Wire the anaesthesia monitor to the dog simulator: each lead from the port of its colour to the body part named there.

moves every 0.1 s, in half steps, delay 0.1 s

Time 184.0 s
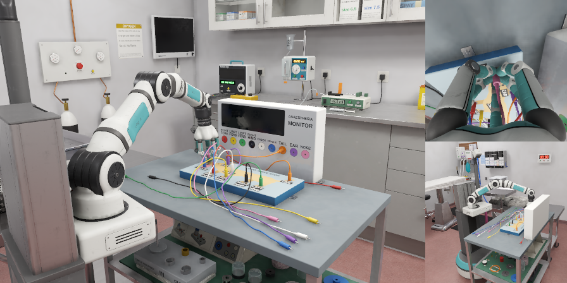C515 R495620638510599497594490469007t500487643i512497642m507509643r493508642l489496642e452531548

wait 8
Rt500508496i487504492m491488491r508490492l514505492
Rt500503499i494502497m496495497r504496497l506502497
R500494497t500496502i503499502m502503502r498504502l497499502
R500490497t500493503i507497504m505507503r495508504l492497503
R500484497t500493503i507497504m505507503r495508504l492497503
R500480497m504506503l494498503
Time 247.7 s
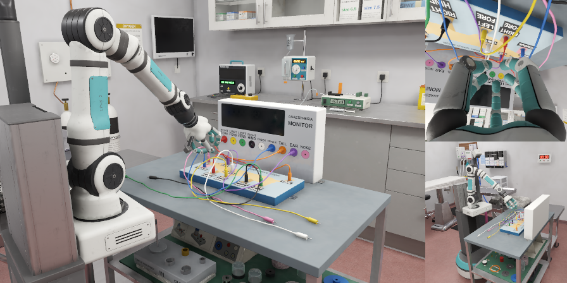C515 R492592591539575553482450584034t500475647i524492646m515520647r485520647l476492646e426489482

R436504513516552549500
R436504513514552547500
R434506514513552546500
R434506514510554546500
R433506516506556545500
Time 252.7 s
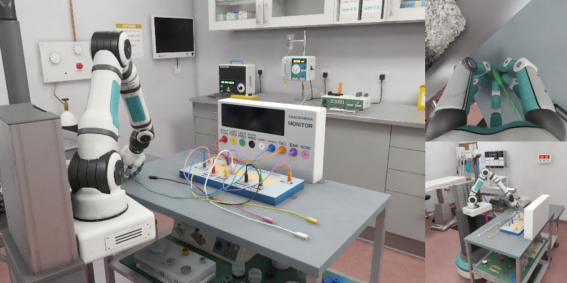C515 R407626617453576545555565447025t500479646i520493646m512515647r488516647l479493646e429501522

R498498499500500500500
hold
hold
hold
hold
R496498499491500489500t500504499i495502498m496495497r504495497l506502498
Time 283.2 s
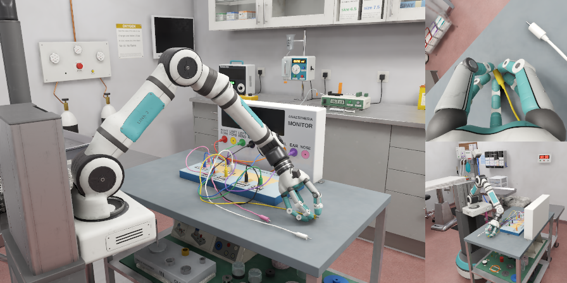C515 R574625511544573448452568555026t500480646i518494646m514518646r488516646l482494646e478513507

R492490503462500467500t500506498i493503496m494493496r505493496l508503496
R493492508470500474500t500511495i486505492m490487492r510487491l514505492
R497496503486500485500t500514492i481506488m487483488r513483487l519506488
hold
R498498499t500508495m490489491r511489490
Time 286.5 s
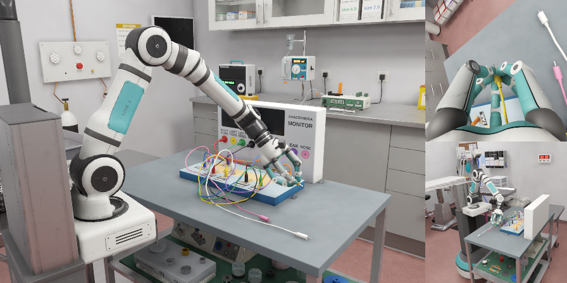C515 R561602533563573472440568541010t500488643i511496642m509511642r491509643l490496642e453497501

R445460596496454480500
R444464597497454482500
R445470598497456482500
R445474598499456483500l512506491
R447480600499454486500
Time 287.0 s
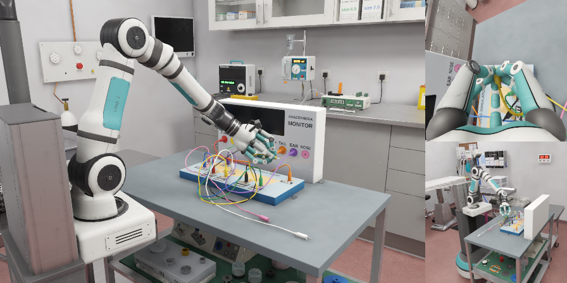C515 R548592559580560497441580515010t500488643i511496642m509511642r491509643l490496642e444494500

R447484600499454486500
R447490603501456487500t500506496
R448494604499458489500t500509495i485505491m490488491r511487490l514505491
R450500602499458492500
R451504604499458492500
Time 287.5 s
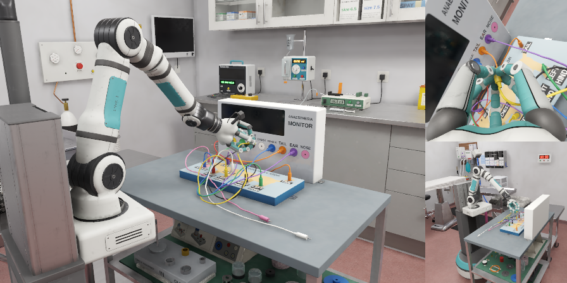C515 R532589592580549534452587488010t500488643i511496642m509511643r491509643l490497642e440494504

R453510605499460492500
R454514606498464493500m489487491
R457520606497466495500t500510494m489487490r512487489
R461526604498466496500
R469530595498472496500
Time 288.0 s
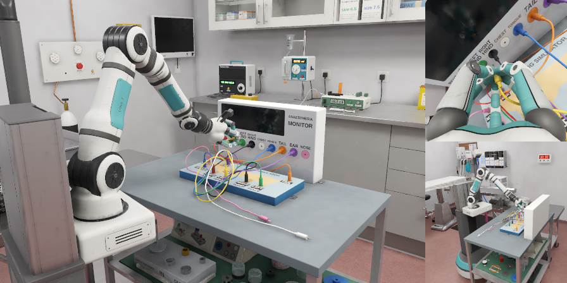C515 R519593623567545559465589471010t500488643i511496643m509510643r491509643l490496642e443500517

R478532582500480497500
R488530564501486498500
R500528543500492500500
R504518522
R503506508
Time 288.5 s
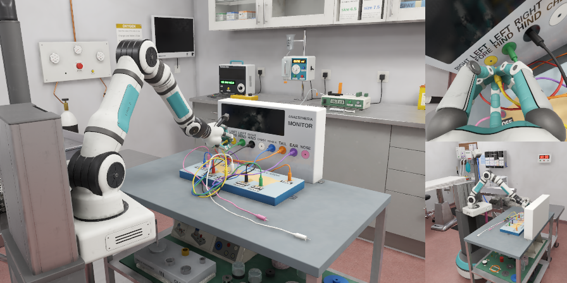C515 R515602642559545567471589465010t500488643i511496643m510510643r491509643l490496642e447508528

hold
hold
hold
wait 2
R501496498
hold
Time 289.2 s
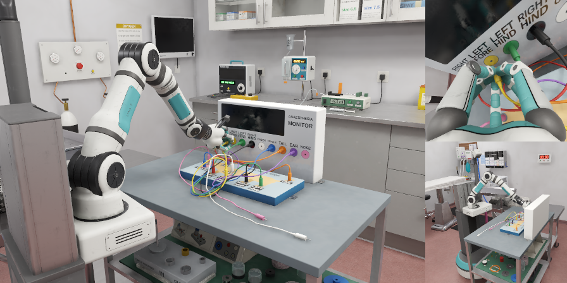C515 R515603642559545567471589465010t500488643i511496643m510510643r491509643l490496642e447508529

hold
hold
R503498500
R505498504
R508498507500502500500
R508498507
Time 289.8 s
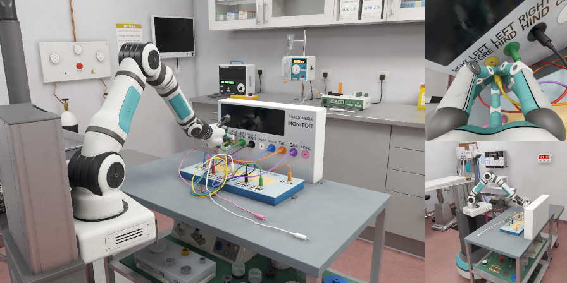C515 R516603643559545567471589465010t500488643i511496643m510510643r491509643l490496642e447509530

R508498509
R509498508
Ri484506490l514505491
hold
hold
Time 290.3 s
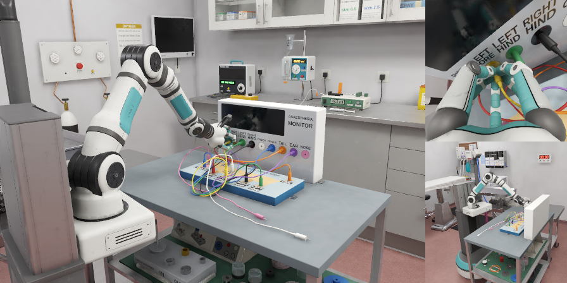C515 R517603645559545567471589465010t500488643i511496643m510510643r491509643l490496642e448510531

R504498501t500518487i473509477m482478478r518478478l525509479
R505498504t500527478i463512462m476469463r524469463l535512464
R511498509t500527477i463513461m475469462r525469461l535512463
R515498513
R520498517
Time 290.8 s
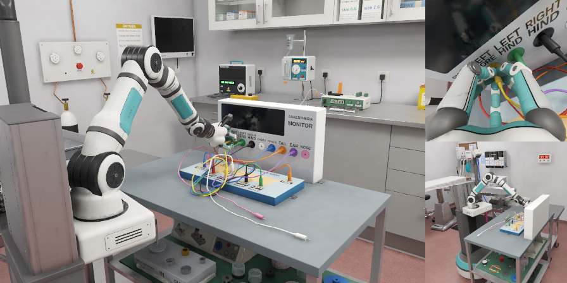C515 R519603647559545567471589465008t500491642i510497642m509510643r492509643l491498641e449511532

R521500519
R518498513t500525479i463511463
hold
hold
R510500506
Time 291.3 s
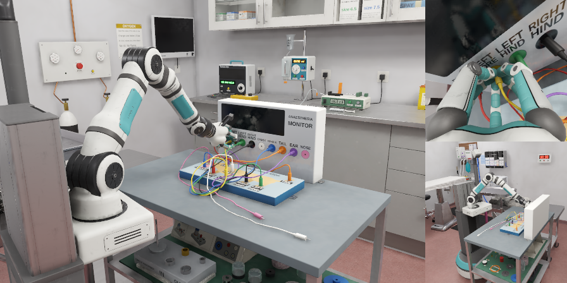C515 R519603648559545567471589465008t500492641i510498642m509511643r492509643l491498641e449512533

R504500498
R501500496
R502498494t500524480i464511464m476469463r524469462l535510465
Rt500517487i472509476m480475475r520475475l527508477
R503498497t500502499i491502495m492491494r508492494l508502496
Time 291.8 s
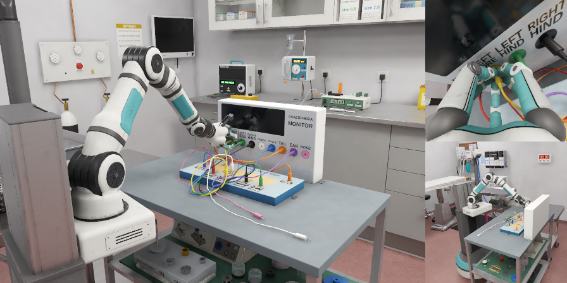C515 R519603647559545567471589466008t500491642i510497642m510510643r491509643l491498641e449511532

R501498496t500490505i507497504m501505503r498506503l491497505
R500498494t500488505i510496504m503507503r496508503l488496505
R495498488t500488504i511497504m503508503r496509503l487496505
R489498482t500492503i507498503l493498503
R491498486t500495502i502500501m502505502r499502501l498499501
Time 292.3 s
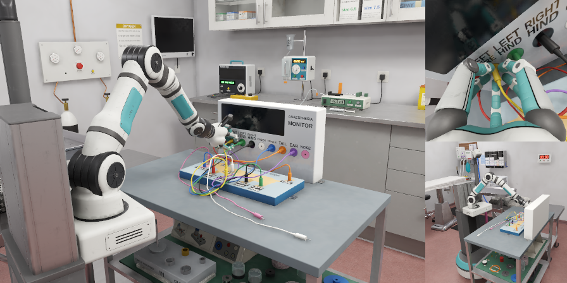C515 R518603646559545567471589466027t500478647i521493647m513517647r488517646l479493647e448510531

Rt500501500i499500500l501500500
hold
Rm500502500
R497496495t500499500i501500500m501502500r499501500l499500500
R491492486500498500500t500496500i504499500m502504500r498503500l497499500
R483486474499498502500m503505500
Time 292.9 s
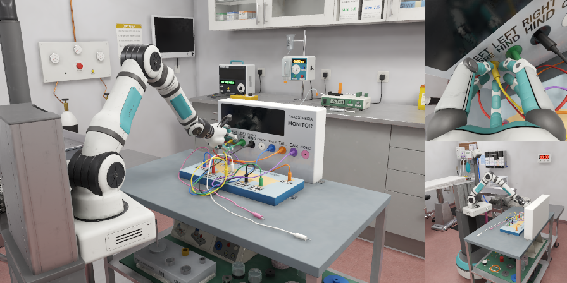C515 R517603645559545567471589465028t500478647i520493647m513519647r487518647l479493647e448510530

R473480455
R466472438497500500500r499501500
R468464416497504503500m500501500
R474460397499512504500m500500499
R487464385499524507500m499498500
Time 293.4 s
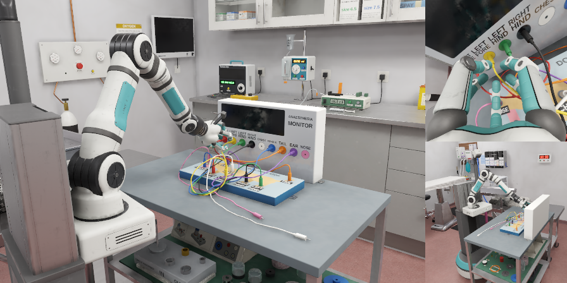C515 R509596628559547565469588464037t500475647i524492647m516523647r485520647l477492647e440498514

R498472384501536511500m499497500
R508482385501544514500
R516488388500550518500
R521494391499552523500
R526498392497554527500
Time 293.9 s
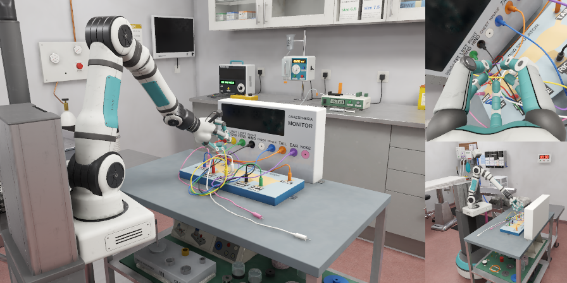C515 R511590597572556541447583481035t500475647i524492647m515520647r485520647l477492647e433491497

R529504392498556530500
R532508395499556534500
R535512397501556538500
R536514401504556541500
R536518404507554543500
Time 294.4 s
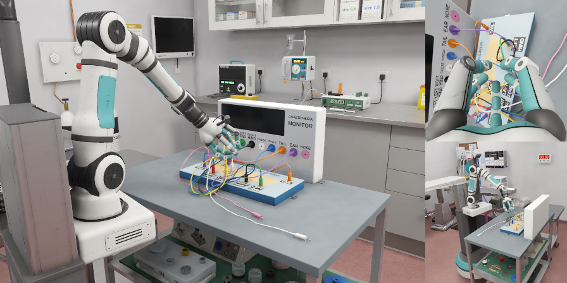C515 R519593568563578506423562515035t500475647i524492647m515520647r485520647l477492647e433490491

R537522407510552543500
R537526407514552542500
R538532408517550541500
R538538408518548540500
R538546408519546538500
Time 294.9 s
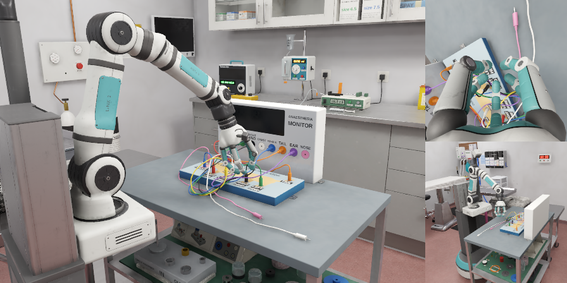C515 R527601545530595495421528555035t500475647i524492647m515520647r485520647l477492647e440491491

R535552421515538532500
R527554439509528524500
R515550462501516517500
R507540480498508509500
R502520491497502503500
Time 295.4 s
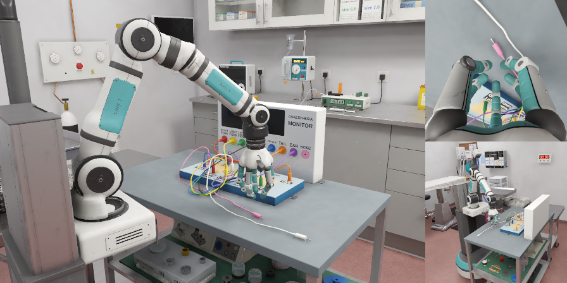C515 R534615526502600501439501579035t500475647i524492647m515520647r485520647l477492647e455495492

R498504496
hold
hold
R500498500
hold
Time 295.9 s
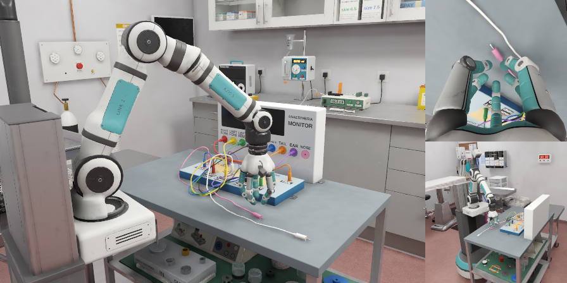C515 R534618525501600499439501580035t500475647i524492647m515520647r485520647l477492647e457496492

hold
R499500502
hold
R498498499
hold
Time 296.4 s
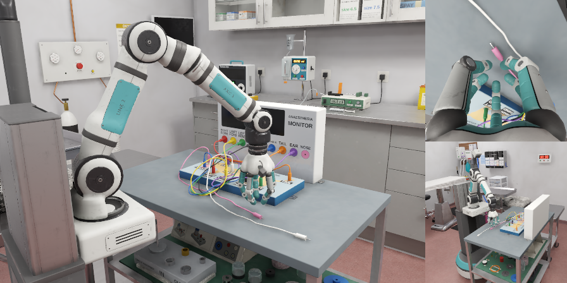C515 R534618526501600499439501580035t500475647i524492647m515520647r485520647l477492647e458497493

hold
R499508486500502500500
R498518472500504500500
R498526466500506500500
R497530470
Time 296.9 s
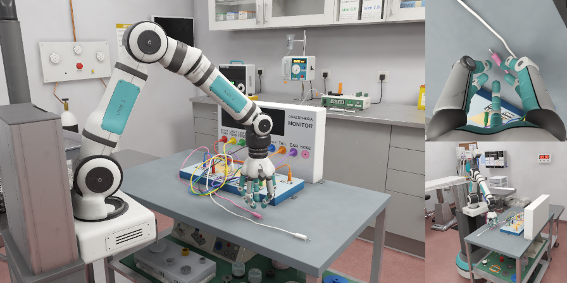C515 R534621522501600499441501581035t500475647i524492647m515520647r485520647l477492647e458497492

R497530482500502500500
R499526492t500502500i497501500m498498500r501498500l503501500
R498518496t500506500i494502500m496495500r503496500l505502500
R500512497r503496500
R500506497t500501499i498500499m499498499r501499499l503501499
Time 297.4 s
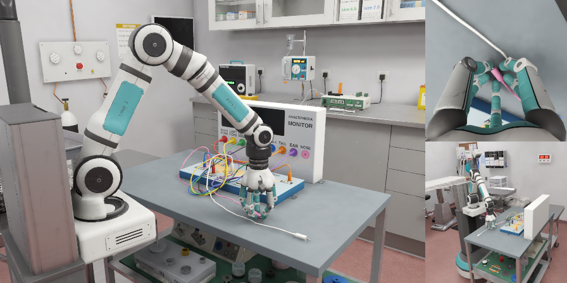C515 R534628519500600499442501582028t500479647i520494647m513517648r487518647l480494647e462498492

R501502496
hold
hold
hold
R498498499498500499500
R497496500487500491500
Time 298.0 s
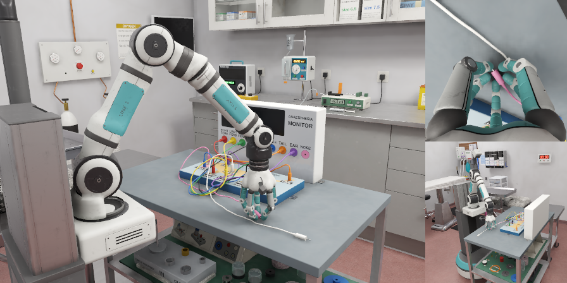C515 R534628518501600499442501582028t500478646i520493646m513517647r487518646l482494646e462498492

R495494503473500482500r501499500
R492492506464500474500
R493492508460500470500
R493492508457500470500
R493494508456500469500
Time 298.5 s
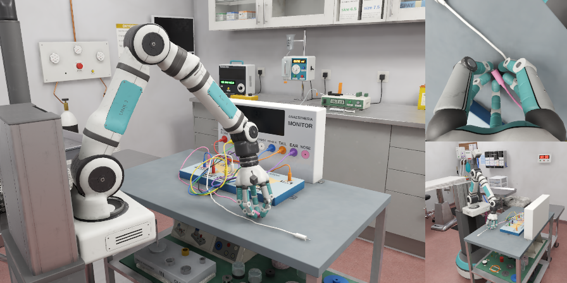C515 R534627519521593470446536576028t500478646i520493646m513517646r487518646l482494646e458498500

R495496506464500474500
hold
hold
R500498497
hold
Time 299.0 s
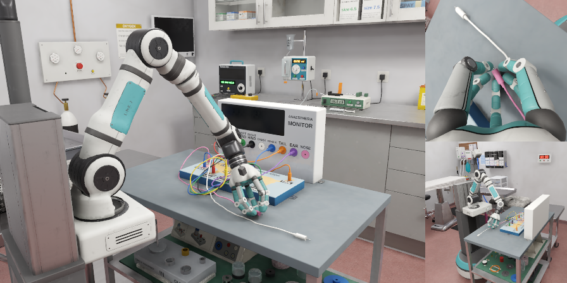C515 R533626520533582453453558567028t500478646i520493646m513517646r487517646l482494646e458500506

R498500499498500499500t500501500i499501499m498499499r501499499l501500499
R496498499487500491500t500506498i492503496m494493496r505494496l507502496
R494496500470500479500t500511494i485505491m489487491r510487491l515505491
R495494506461500471500t500515492i480507488m486482487r513483487l520507487
R493492508461500471500m487486488r513486489l515505490
